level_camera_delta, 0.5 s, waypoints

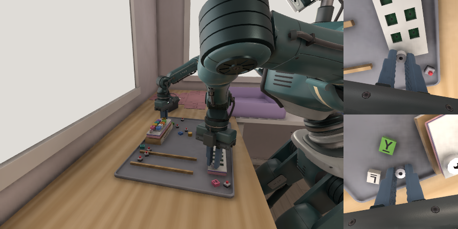R -41 372 949, 0 100 -1, -46 0 -89, 15. L 130 345 520, 0 100 0, 76 0 -65, 15. Base. Camera 390, 0 33 94, 100 0 0

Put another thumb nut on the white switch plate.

R500500500500500500494 L499502500500538500489 B500500500
